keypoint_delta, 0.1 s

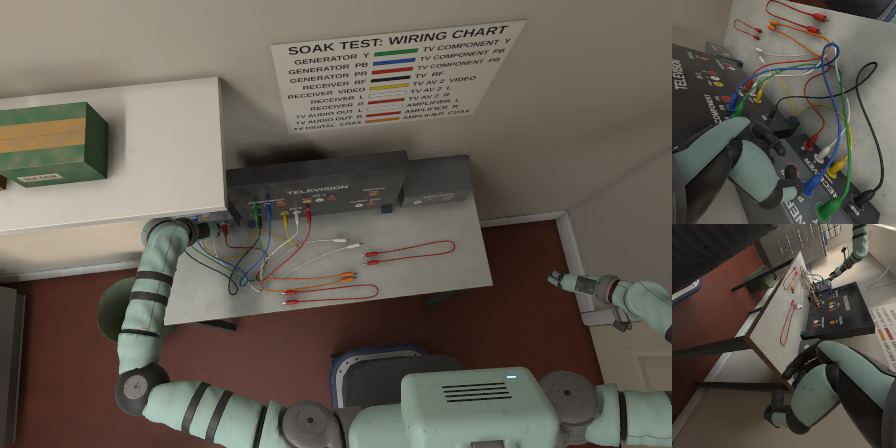R 559 1093 180, 7 91 40, -98 0 19, 8, tips 15 24 90, 15 54 92, 5 36 62. L -331 1066 292, -42 85 31, -90 -35 -26, 8, tips 16 -25 90, 15 -55 92, 5 -37 58. Base. Camera 1218, 0 96 28, 100 0 0

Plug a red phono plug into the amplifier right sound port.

R500500501504500498496500500t500500500i500500499m500500500 L533491501493500483498502494t499501500i499501500m500500503 B500500500
